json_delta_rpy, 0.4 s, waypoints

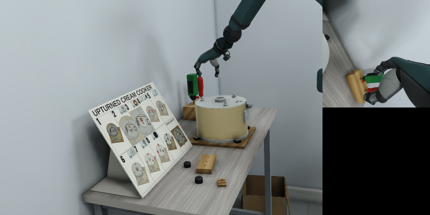R 182 -633 239, -28 -36 -89, 63 -77 10, 62, tips 16 10 124, 24 86 125, 7 87 125. Base. Camera 1092 635 499, -44 -86 -25, -87 48 -10

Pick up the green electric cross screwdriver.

{"arm": {"position": {"x": 0.3, "y": -139.8, "z": 24.1}, "rotation": {"roll": 12.3, "pitch": -5.7, "yaw": -12.4}, "grip": 0.65, "thumb": {"thumb_x": 0.0, "thumb_y": -1.5, "thumb_z": 0.1}, "index": {"index_x": 0.0, "index_y": -0.1, "index_z": 0.0}, "middle": {"middle_x": -0.1, "middle_y": -1.2, "middle_z": 0.0}}}
